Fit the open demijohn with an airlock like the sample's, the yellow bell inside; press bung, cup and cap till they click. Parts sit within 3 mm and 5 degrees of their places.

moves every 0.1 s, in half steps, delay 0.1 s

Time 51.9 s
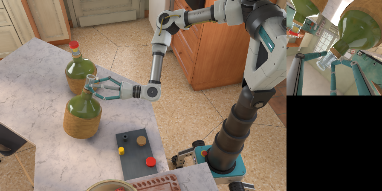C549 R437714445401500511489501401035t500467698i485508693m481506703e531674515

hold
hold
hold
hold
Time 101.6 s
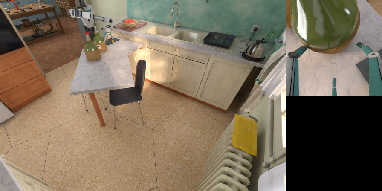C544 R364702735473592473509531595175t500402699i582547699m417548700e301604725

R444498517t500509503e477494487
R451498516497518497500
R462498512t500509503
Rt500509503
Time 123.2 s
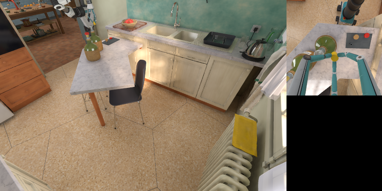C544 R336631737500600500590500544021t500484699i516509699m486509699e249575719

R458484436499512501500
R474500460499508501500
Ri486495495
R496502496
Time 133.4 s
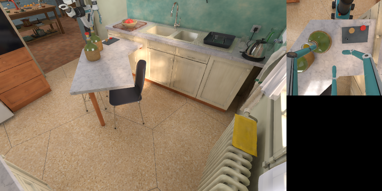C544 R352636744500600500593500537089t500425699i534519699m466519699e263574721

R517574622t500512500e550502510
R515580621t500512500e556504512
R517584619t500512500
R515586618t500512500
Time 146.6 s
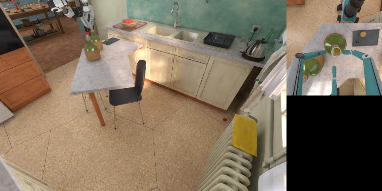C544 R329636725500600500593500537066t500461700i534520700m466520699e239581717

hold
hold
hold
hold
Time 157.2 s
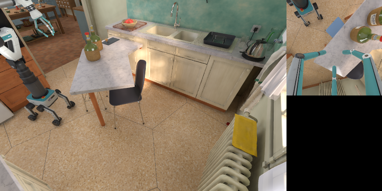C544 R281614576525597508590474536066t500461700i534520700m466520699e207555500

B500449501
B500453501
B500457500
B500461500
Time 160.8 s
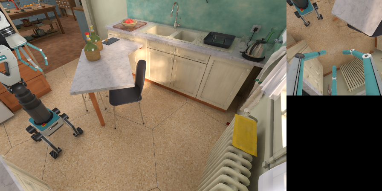C544 R337614434526597499596474505066t500461700i534520700m466520699e242555386

hold
hold
hold
hold
B503500501
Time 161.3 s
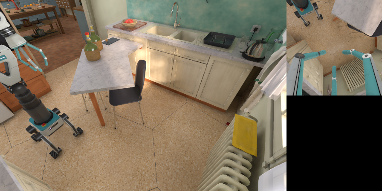C544 R337614433526597499596474505066t500461700i534520700m466520699e241555385

B509500501
B515499502
B520499503
B525498504
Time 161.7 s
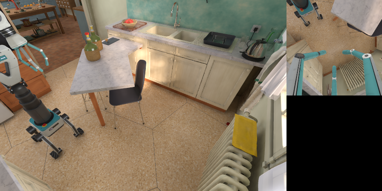C544 R340614432526597499596474505066t500461700i534520700m466520699e245555383

B530498504
B535498505
B539498505
B544498506
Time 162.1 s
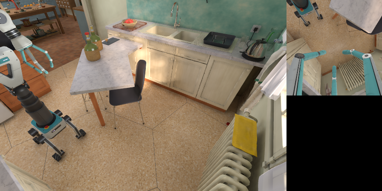C544 R351614426526597499596474506066t500461700i534520700m466520699e256555376

B548497507
B553497508
B556497508
B560497509
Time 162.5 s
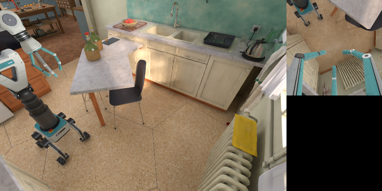C544 R369614417526597500596474508066t500461700i534520700m466520699e275555365

B563496509
B566496510
B568496510
B570497510
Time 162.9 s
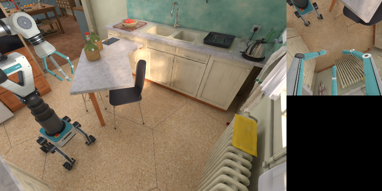C544 R393614406526597501596474511066t500461700i534520700m466520699e301555352

B571497510
B573496511
B574496511
B575496511
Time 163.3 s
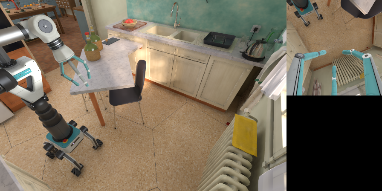C544 R421614394526597501596474514066t500461700i534520700m466520699e330555337

B575496511
B574496511
B573496510
B572496510
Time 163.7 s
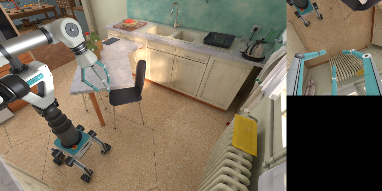C544 R451614382526597502595474517066t500461700i534520700m466520699e362555322

B571496510
B570496510
B567496510
B564497510
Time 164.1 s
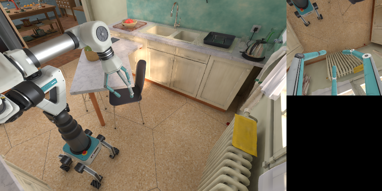C544 R479614372526597503594474520066t500461700i534520700m466520699e393555309

B561497509
B559497508
B555497508
B551497508
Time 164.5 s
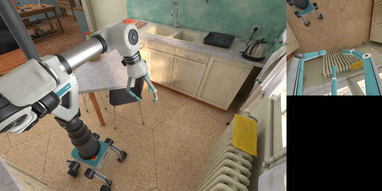C544 R504614364526597504594474523066t500461700i534520700m466520699e420555299

B546497507
B542497506
B537498505
B533498505
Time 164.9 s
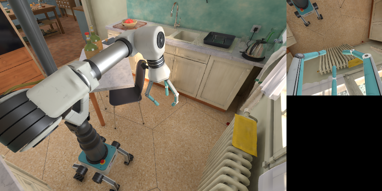C544 R524614358526597504593474525066t500461700i534520700m466520699e440555291

B528499504
B523499503
B517499502
B512499502
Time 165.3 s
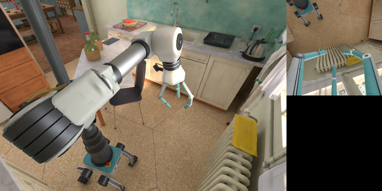C544 R536614354526597505593474526066t500461700i534520700m466520699e453555287

B506499501
B503499502
B505499507
B511498516
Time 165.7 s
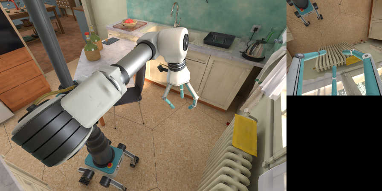C544 R539614354526597505593474526066t500461700i534520700m466520699e457555286

B517496525
B524495533
B530494542
B535493549
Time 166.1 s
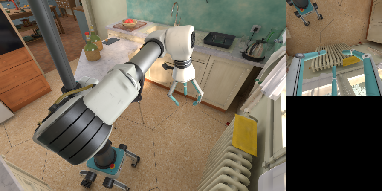C544 R546614360525597506591474533066t500461700i534520700m466520699e469555286

B540493556
B544493563
B548492568
B552491573
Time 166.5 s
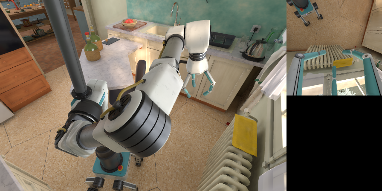C544 R563614375524597511584474547066t500461700i534520700m466520699e499555290

B555491576
B556491579
B557491581
B558491582
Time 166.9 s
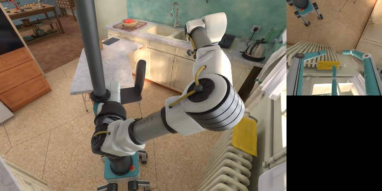C544 R581614401521597516571474565066t500461700i534520700m466520699e538555304

B558491582
B558491581
B556491579
B553491576
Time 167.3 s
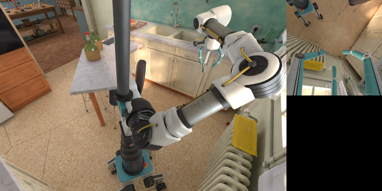C544 R593614433516597520553474581066t500461700i534520700m466520699e575555328

B550492571
B547492566
B543493561
B538493555
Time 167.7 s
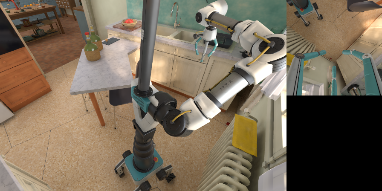C544 R596614463511597523534474590066t500461700i534520700m466520699e602555356

B533494547
B528494539
B522495531
B516497523
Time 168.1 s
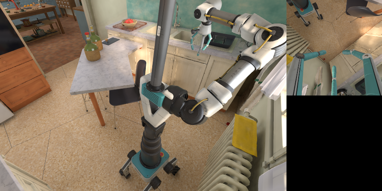C544 R595614483508597525521474594066t500461700i534520700m466520699e616555378

B509498514
B504499505
B505500500
B513500499
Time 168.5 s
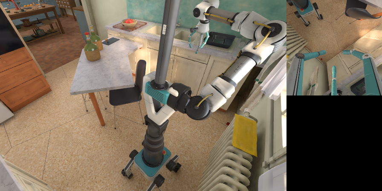C544 R594614489507597525516474595066t500461700i534520700m466520699e620555386

B523500500
B532500500
B540501499
B548501499
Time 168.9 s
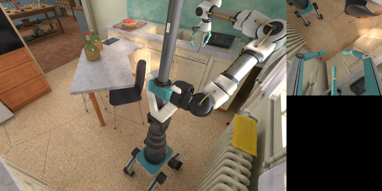C544 R600614495507597525516474595066t500461700i534520700m466520699e627555392

B554500500
B560500500
B564500500
B567501499
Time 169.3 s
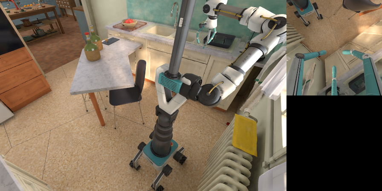C544 R616614512507597525516474595066t500461700i534520700m466520699e643555408

B569501499
B570501499
B570500500
B568500500
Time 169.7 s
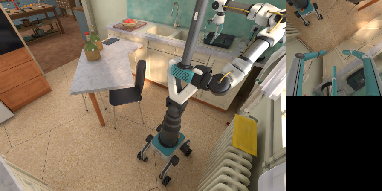C544 R638614533507597525517474595066t500461700i534520700m466520699e663555429

B565500500
B560501499
B555501499
B549501500
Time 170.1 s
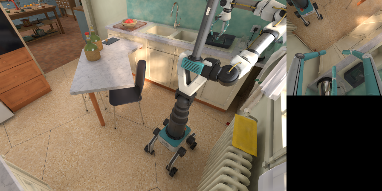C544 R658614553507597525517474595066t500461700i534520700m466520699e683555449

B542500500
B534500500
B526500500
B517500500
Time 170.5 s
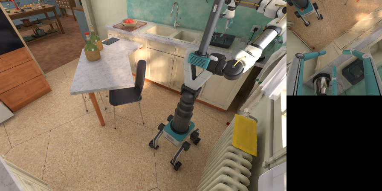C544 R671614566507597525517474595066t500461700i534520700m466520699e697555462

B508500500
hold
hold
hold
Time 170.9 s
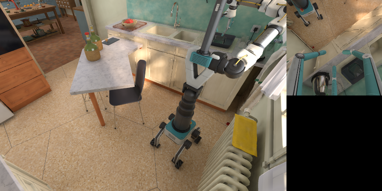C544 R674614569507597525517474595066t500461700i534520700m466520699e700555465

hold
hold
hold
R496518502499500499500t500502500i499499500m501499500
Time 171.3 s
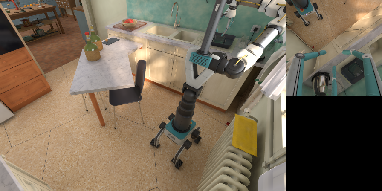C544 R674614569507597525517474595066t500461700i534520700m466520699e700555465

R495542503497500497500t500508500i494496500m506496500
R493576505496500496500t500513500i490494500m510494500
R492600506495500493500t500513500i489494500m510494500e511524521
R492618506494498492500t500513500i489494500m511494500e510526528
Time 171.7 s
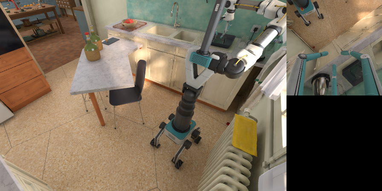C544 R674622570508597523516475596048t500471700i527515700m473515700e701557467

R490628505494498492500t500513500i489494500m510494500e506528535
R489632506494498492500t500506500i489494500m510494500
R490634505494500492500t500506500i495497500m504498500
R492634506492498491500i496497500m505498500e503540548
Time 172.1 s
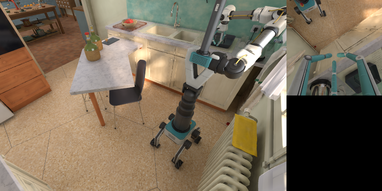C544 R673644571513597520514479597019t500484700i513508700m485508700e702561473

R495632506491498492500t500506498i494497498m506497498e502546552
R497632503494498492500t500515494i481489492m519489492e501546549
R503632500494500492500t500499500i500500501m501499500e503550548
R507632495494500492500t500495502i506503503e503552545
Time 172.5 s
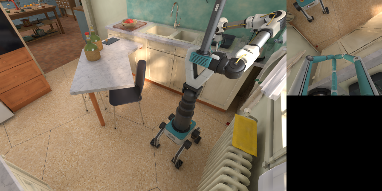C544 R674667571518597515513482598000t500494697i504503697m495503696e702568481

R512632495495500493500e504556544
R515632492495498493500
R523630489495498493500
R526628486495498493500
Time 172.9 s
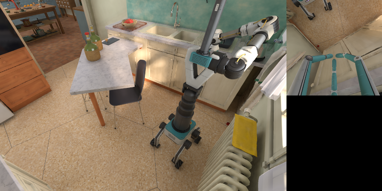C544 R676690570522597512512485598011t500488699i511506700m490506699e702577489

R532626483494500495500e510570531
R536624481494500495500e511568526
R541622478495500493500e515574519
R545622476495498493500e536602502
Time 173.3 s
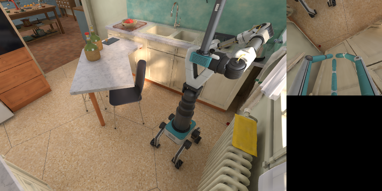C544 R682712567525597508511489599011t500488699i511506700m490506699e704589495

R548620473497498495500e550632489
R549620472497498495500e553646477
R551620470497500495500e545642471
R552618472497500495500e534640468
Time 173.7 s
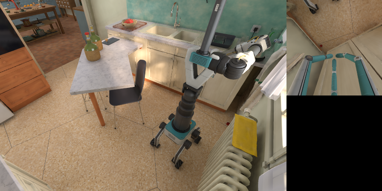C544 R691732563527596506510491599011t500488699i511506700m490506699e711608494

R551618473497500495500e526638462
R552618472497500495500e515630462
R552618472497500495500e504614469
R551618470495498493500e497612468
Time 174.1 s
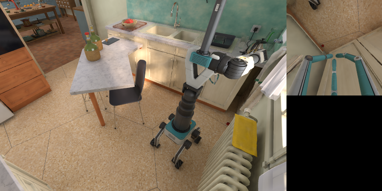C544 R700753558530595503510493599011t500488699i511506700m490506699e715631488

R549620472495498493500e490606472
R551620473e484608470
R551618473497500495500e477602472
R552618472497500495500e472594478
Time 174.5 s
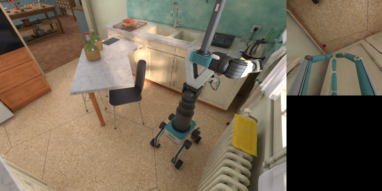C544 R710774553532595501509496599011t500488699i511506700m490506699e714649483

R549618472498498493500e465594479
R551614473498498493500e458594481
R545606473497498495500
R538588478497500495500
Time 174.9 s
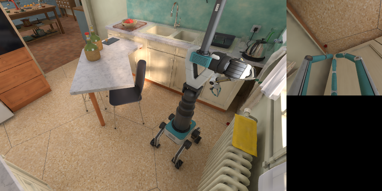C544 R719794548535594499509498600011t500488699i511506700m490506699e709665480

R527564484
R515536489
hold
R501502499
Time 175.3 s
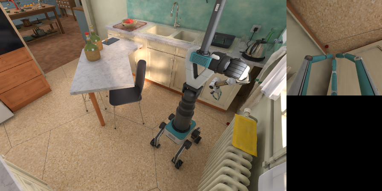C544 R723805546537593498509499600011t500488699i511506700m490506699e702675479

hold
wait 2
R497498500e497510495
Re492528479
Re485544465
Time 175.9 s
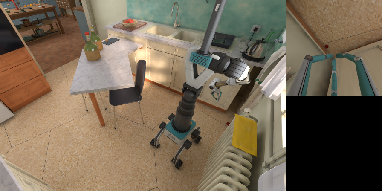C544 R724805546537593498509499600011t500488699i511506700m490506699e702675479

Re478554459
Re472556459
Re465556464
Re460554467
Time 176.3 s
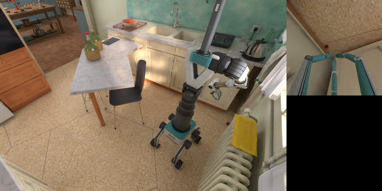C544 R723805546537593498509499600011t500488699i511506700m490506699e699683473

Re456552471
Re452550476
Re449548479
Re447544485
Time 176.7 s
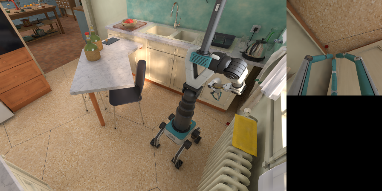C544 R723805546537593498509499600011t500488699i511506700m490506699e692692468

Re443542489
Re442538493
Re438534498
R500498497e436530502
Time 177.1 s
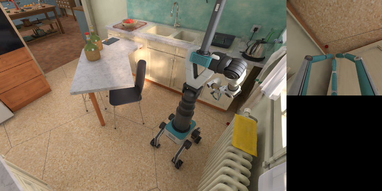C544 R723805546537593498509499600011t500488699i511506700m490506699e683699465

Re435526507
Re436524512
Re444518515
hold
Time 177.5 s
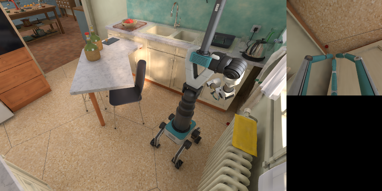C544 R724805546537593498509498600011t500488699i511506700m490506699e672704466

R497498497
hold
R497498500
hold
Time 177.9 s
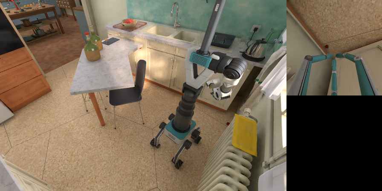C544 R724805545537593498509499600011t500488699i511506700m490506699e668706466

hold
R495500485497498497500
R490502467493498493500
R484506443489498488500
R479508428486498485500
